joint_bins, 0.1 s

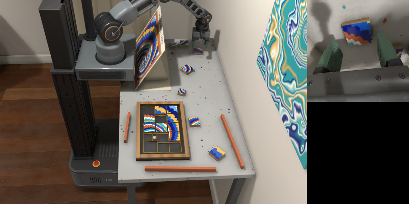R joints -27 60 75 0 45 115, 548 254 878, -1 0 -100, -100 -4 1, 64. Torso joints 587. Base. Camera 262 -1329 2007, 1 70 -71, 100 0 1

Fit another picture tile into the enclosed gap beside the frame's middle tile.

128 130 127 128 127 128 175 128 128 128 128
